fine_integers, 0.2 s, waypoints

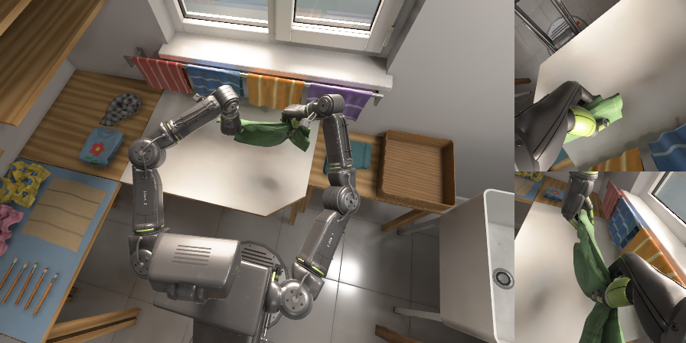R 595 -88 1051, -22 16 -96, 47 88 4, 1, tips 14 36 126, 19 51 126, 5 52 126, -12 46 120, -28 53 109. L 600 136 1043, 68 10 -73, 73 -2 68, 0, tips 16 -37 125, 21 -54 126, 5 -50 127, -12 -47 122, -28 -49 109. Base. Camera 80 -161 1887, 36 16 -92, 24 -97 -7
59545,-8796,105129,-6997,-28001,-1487,59,1418,3594,12566,1936,5137,12576,498,5169,12577,-1195,4599,12030,-2780,5327,10866,59964,13558,104281,17924,18364,8125,0,1608,-3737,12499,2059,-5363,12630,450,-4957,12653,-1216,-4688,12216,-2802,-4924,10948,0,0,0

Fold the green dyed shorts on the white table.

59557,-8883,105123,-7031,-27999,-1448,0,1757,6350,11481,1930,3568,11900,452,4453,12257,-1250,4597,12046,-2707,5273,10875,59979,13641,104329,17909,18370,8125,0,1794,-6108,11502,1962,-3876,12049,488,-4098,12179,-1210,-4749,12204,-2769,-4991,10942,-18,9,0
